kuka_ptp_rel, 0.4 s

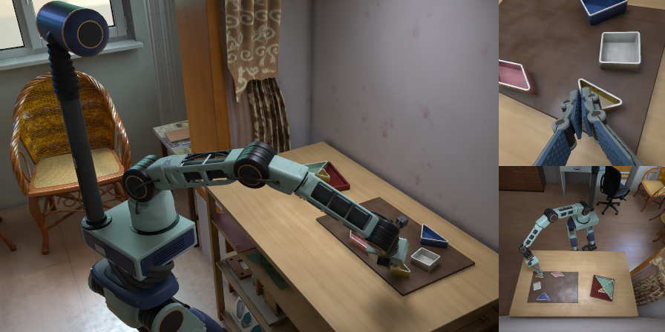R joints 75 67 9 55 -142 -60 -105, 425 -581 52, 64 15 -76, 23 -97 0, 2. Torso joints 337. Base. Camera -702 -1068 1009, 65 60 -47, 66 -75 -5

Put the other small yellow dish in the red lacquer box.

PTP_REL {A1 -1.54, A2 -8.76, A3 -0.35, A4 9.40, A5 2.53, A6 4.22, A7 3.20}
GRIP(0.0)
